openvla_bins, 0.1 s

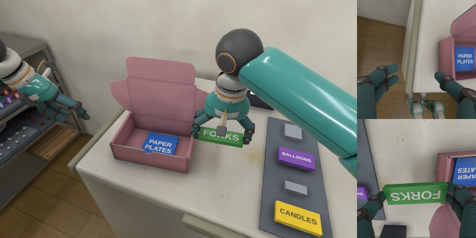R 104 40 504, 4 61 79, -97 -17 18, 105, tips 0 -63 146, 12 59 147, -12 59 147. L -294 -11 561, 30 52 80, 93 3 -37, 66, tips 0 42 146, 12 -41 147, -12 -41 146. Base. Camera 1269, 0 -74 -68

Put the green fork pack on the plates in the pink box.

110 125 132 128 128 128 182 128 128 128 128 128 128 128 128 128 128 128 128 128 128 128 134 128 128 128 128 128 128 128 128 128 128 128 128
